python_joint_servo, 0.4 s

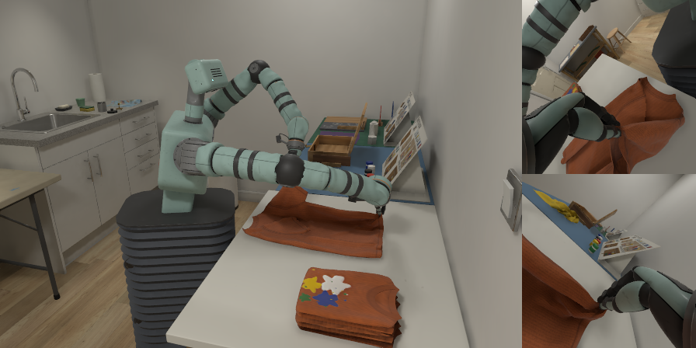R joints 91 56 -98 55 -24 46 87, 690 -222 81, 16 25 -95, 51 80 30, 0, tips 11 38 105, 19 41 105, 3 43 106. L joints 144 26 -129 99 3 40 79, 400 -79 157, 2 6 -100, 38 92 7, 0, tips 13 -34 106, 19 -44 106, 5 -40 105. Torso joints 191. Base. Camera 197 -1400 690, 7 93 -35, 100 -9 -3
right.servo_j([1.589, 0.969, -1.714, 0.957, -0.419, 0.809, 1.526])
right.gripper.move(0.000)
right.move_thumb(0.011, 0.038, 0.105)
right.move_index(0.019, 0.041, 0.105)
right.move_middle(0.003, 0.043, 0.106)
left.servo_j([2.516, 0.447, -2.251, 1.725, 0.045, 0.706, 1.379])
left.gripper.move(0.000)
left.move_thumb(0.013, -0.034, 0.106)
left.move_index(0.019, -0.044, 0.106)
left.move_middle(0.005, -0.040, 0.105)
torso.move(0.191)
base.move(0.000, 0.000, 0.000)

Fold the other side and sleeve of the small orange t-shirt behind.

right.servo_j([1.585, 0.976, -1.706, 0.965, -0.415, 0.803, 1.519])
right.move_thumb(0.016, 0.068, 0.089)
right.move_index(0.015, 0.021, 0.095)
right.move_middle(0.004, 0.031, 0.099)
left.servo_j([2.525, 0.437, -2.248, 1.727, 0.049, 0.696, 1.390])
left.move_thumb(0.016, -0.067, 0.088)
left.move_index(0.015, -0.021, 0.094)
left.move_middle(0.004, -0.030, 0.099)
